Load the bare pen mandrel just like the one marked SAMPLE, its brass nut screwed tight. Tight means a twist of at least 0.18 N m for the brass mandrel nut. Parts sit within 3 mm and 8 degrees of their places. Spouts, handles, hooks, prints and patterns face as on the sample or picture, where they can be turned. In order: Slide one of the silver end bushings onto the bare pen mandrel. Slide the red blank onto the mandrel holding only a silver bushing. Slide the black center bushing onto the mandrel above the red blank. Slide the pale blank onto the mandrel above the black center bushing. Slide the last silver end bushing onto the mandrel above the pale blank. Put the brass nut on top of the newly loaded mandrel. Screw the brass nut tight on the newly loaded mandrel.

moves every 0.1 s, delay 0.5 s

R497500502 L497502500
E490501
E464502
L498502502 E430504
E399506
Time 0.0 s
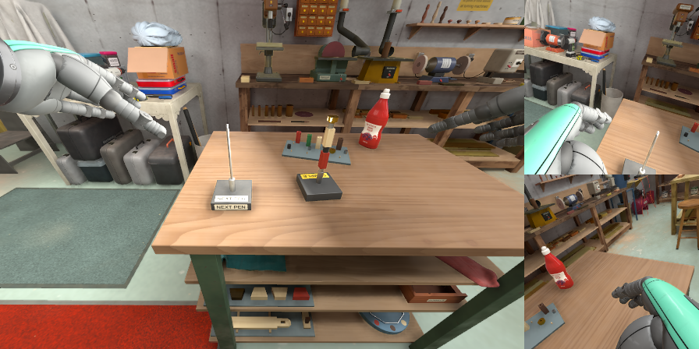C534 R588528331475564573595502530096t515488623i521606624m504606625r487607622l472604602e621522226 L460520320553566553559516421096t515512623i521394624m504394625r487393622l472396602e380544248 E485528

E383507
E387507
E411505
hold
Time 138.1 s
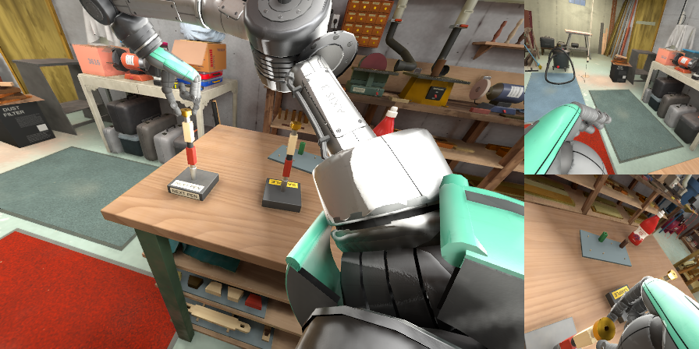C534 R457538375502600501590498544011t515528624i515565626m506544566r490541559l479541553e509498324 L416520278511566575595515473096t515512623i521394624m504394625r487393622l472396602e396542176 E448530

R501499500499452500500t500498500i500504500m500500505l500499504e551509518
R501500500500452501500
R501500501500452501500m500500506r500500502l501499504e549523518
R500499501500451500500m500500502
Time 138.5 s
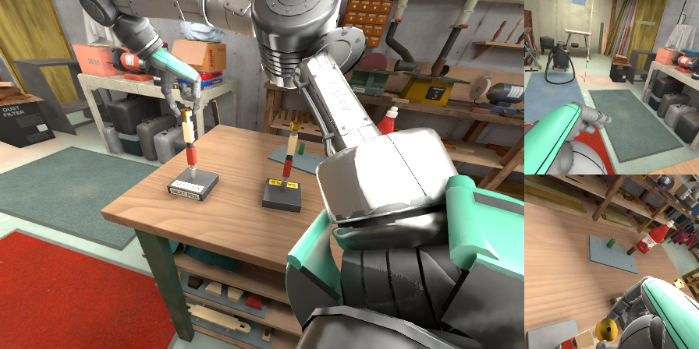C534 R457538375502600501582498557015t514525624i515567626m506544566r490541559l479541553e512496324 L416521278511566575595515473096t515512623i521394624m504394625r487393622l472396602e396542176 E448530

R501499501500451500500m500500502r500500502
R501499500500454500500m500500502r500500502l500500501
R500500500499459500500r500500502
R500500501497470503500r500500502
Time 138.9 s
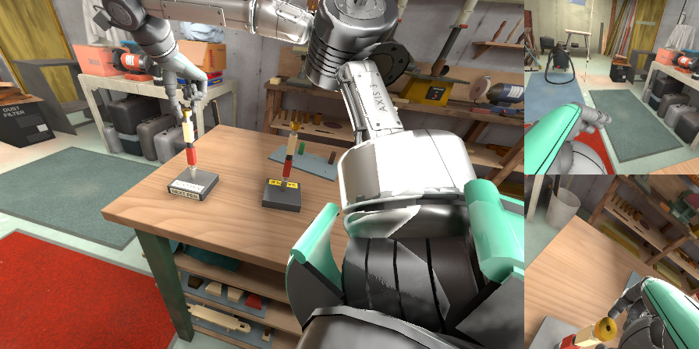C534 R457539375502600501532499595020t514522624i515572626m506544570r490541561l478540557e531497331 L416520278511566575595515473096t515512623i521394624m504394625r487393622l472396602e396542176 E448530

R501500502494485509500
R503501502491496514500r500499501
R504501502489500516500r500499501e519514500
R504501502488500515500
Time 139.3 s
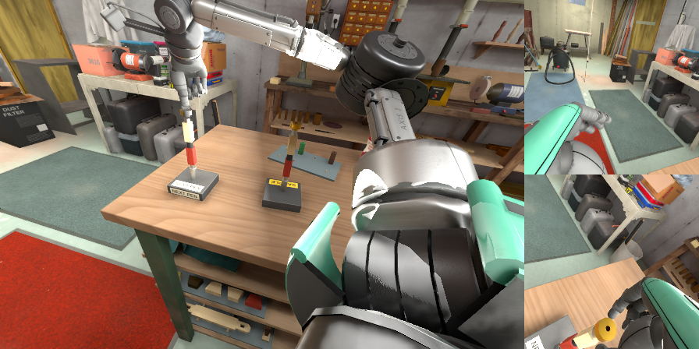C534 R457539375502600501465500594020t514522624i515572626m507543573r490541563l479539559e548507335 L416520278511566575595515473096t515512623i521394624m504394625r487393622l472396602e396542176 E448530

R503500502488500515500
R502502502488500515500
R502502502489500515500
R503502501489500515500
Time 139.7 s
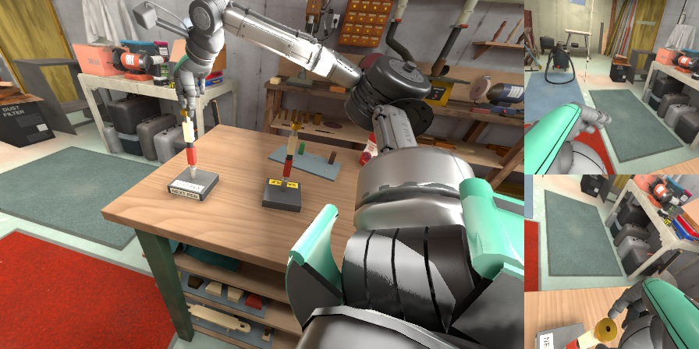C534 R457539376495600496441501581020t514522624i515572626m507543574r490541565l479539559e555514337 L416520278511566575595515473096t515512623i521394624m504394625r487393622l472396602e396542176 E448530

R503501501489500515500
R502501501489500515500
R502502501489500515500
R502502501489500513500
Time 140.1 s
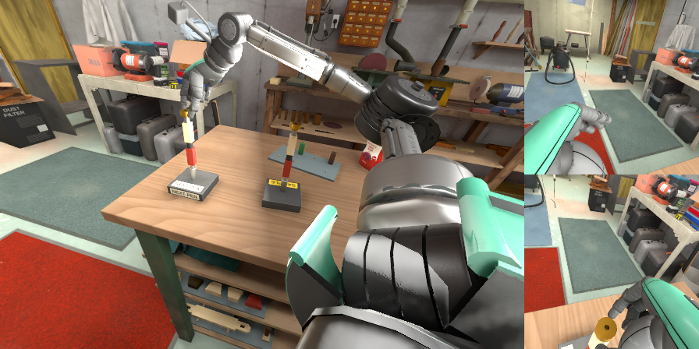C534 R457540376472593477440501580020t514522624i515572626m507543574r490540566l479539559e561520337 L416521278511566575595515473096t515512623i521394624m504394625r487393622l472396602e396542176 E448530

R502502502490500512500
R501500501493500509500
R501501500
hold
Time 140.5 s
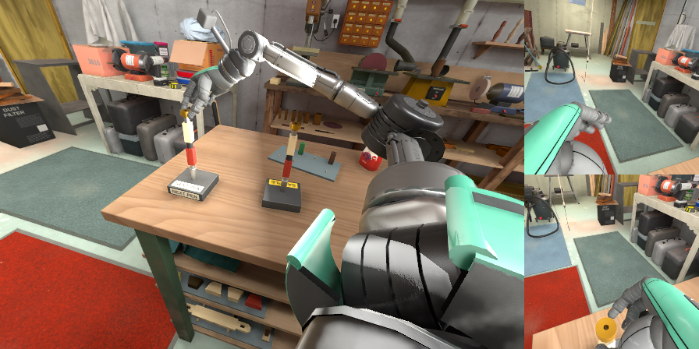C534 R457540376454581464440501580020t514522624i515572626m507543574r490540566l479539559e567527336 L416521278511566575595515473096t515512623i521394624m504394625r487393622l472396602e396542176 E448530

R500500500
hold
Rt500503500i500495499
Rt500505500i500493499
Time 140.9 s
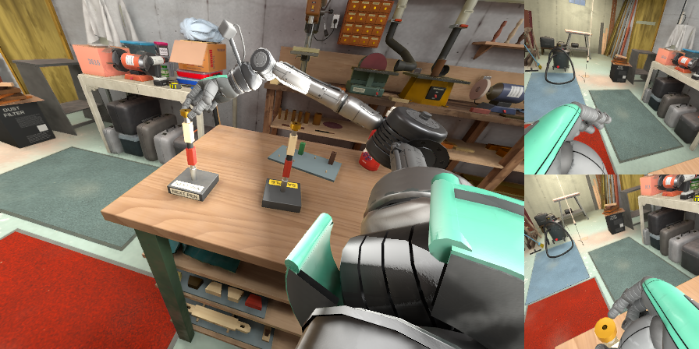C534 R457541376441567454440502580020t514522624i515572626m507543574r490540566l479539559e570531335 L416521278511566575595515473096t515512623i521394624m504394625r487393622l472396602e396542176 E448530

hold
Rt500504500i500495500
Rt500504500i500501500
R500500499t501502499i501498499
Rt501509498i501491498m500500498r500500499l500500499
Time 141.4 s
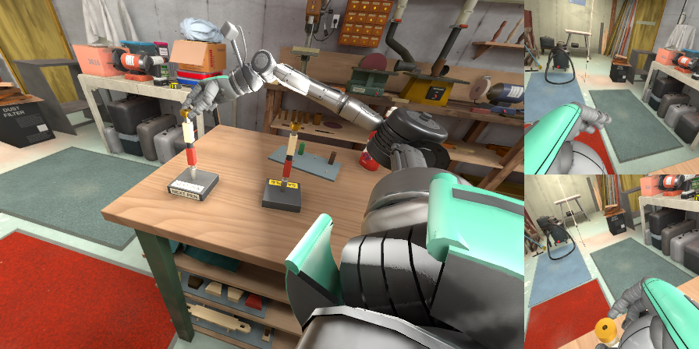C534 R457541376441566453440502580018t515524624i515570625m507543574r490540566l479539559e570531335 L416521278511566575595515473096t515512623i521394624m504394625r487393622l472396602e396542176 E448530

R500500500500501500500t502515495i503483495m500500497r500500497l501500497
R500500500500502500500t502517495i503481495m500500497
R500500499500508500500t502517495m500500497r500500497
R501500497500514500500m500500497r500500497l501500498
R501499497500518500500m500500497l500500498
R501500497500519500500m500500497r500500497l500500498
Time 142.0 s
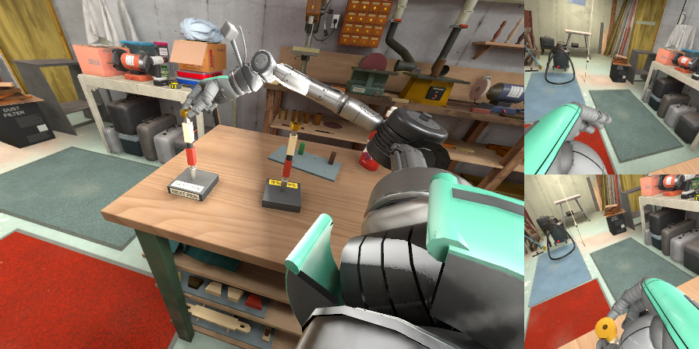C534 R457541376441566453440502580012t515528624i515567625m507543574r490540566l479539559e570531335 L416521278511566575595515473096t515512623i521394624m504394625r487393622l472396602e396542176 E448530

R501500497500520500500i501482494m500500497r500500497l500500498
R501500497500519500500
R500500498500513500500t504516495m500500497r500501498l500501498
R500500499
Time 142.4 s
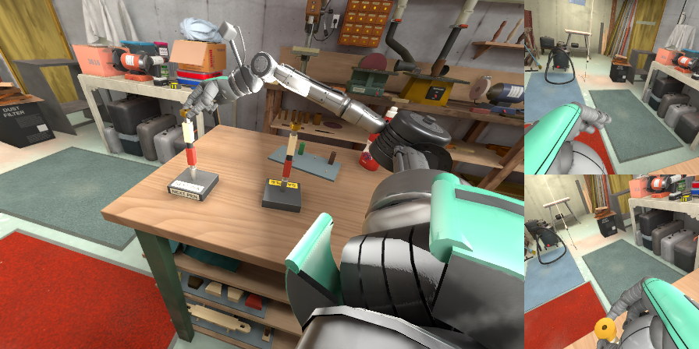C534 R457541376436566460448502586010t514529624i517566625m507544570r490540562l479539556e572532334 L416521278511566575595515473096t515512623i521394624m504394625r487393622l472396602e396542176 E448530

hold
Rm500501498r499501499l500501499
hold
R499500499500504500500
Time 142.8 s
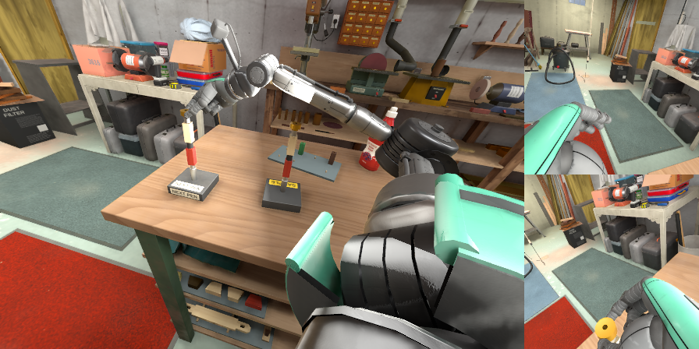C534 R457541375428566479473501596010t514529624i515566625m507544566r491540559l479539554e575534332 L416521278511566575595515473096t515512623i521394624m504394625r487393622l472396602e396542176 E448530

R499500497500512500500r500501499l500501499
R499500496500518500500
R498500496500520500500
R498500497500517500500
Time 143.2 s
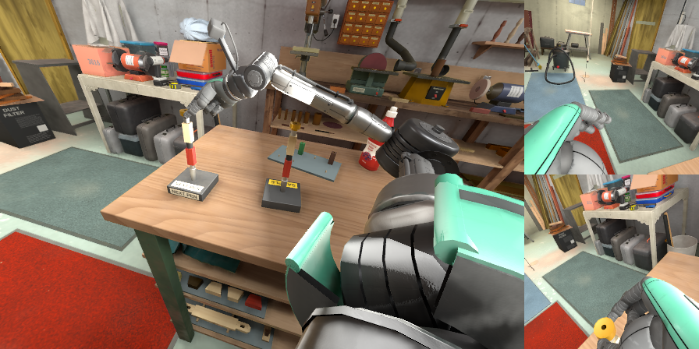C534 R457541375427566482478501597010t514529624i515565625m507544564r491541558l479540552e575535332 L416521278511566575595515473096t515512623i521394624m504394625r487393622l472396602e396542176 E448530

hold
hold
hold
hold
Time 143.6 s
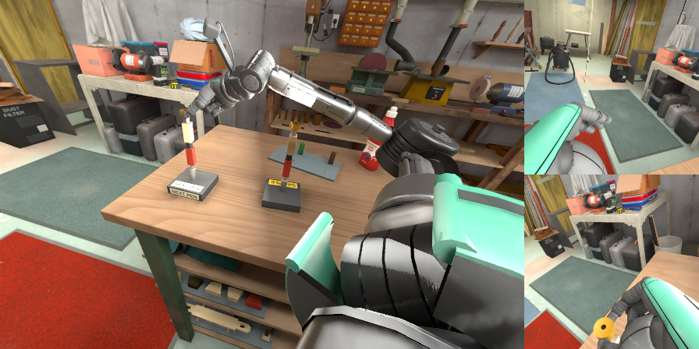C534 R457541375425566493492501600010t514530623i515565625m507545563r490542556l478542551e575534332 L416521278511566575595516473096t515512623i521394624m504394625r487393622l472396602e396542176 E448530

R497500499500508500500
R496500498500515500500
R496500498501513500500
Rt506516496r500501500
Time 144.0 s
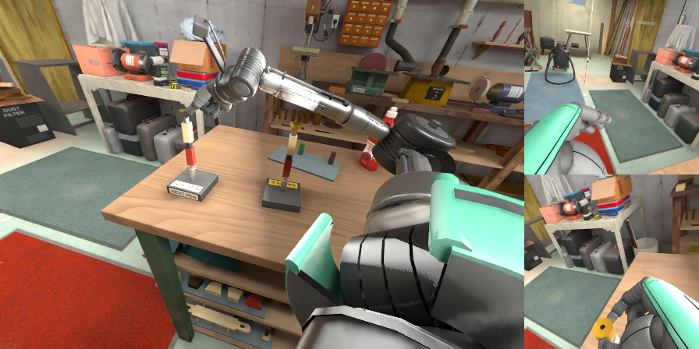C534 R457540375424565504506501600010t513530623i515565625m507545563r490542556l478542551e573533333 L416521278511566575595515473096t515512623i521394624m504394625r487393622l472396602e396542176 E448530

Rt505516496
Rt501509498i501492498
Rt499502500i500500501m500500501
Rt499501500i500501501m500500502r500500501l501499501 Lm500501500
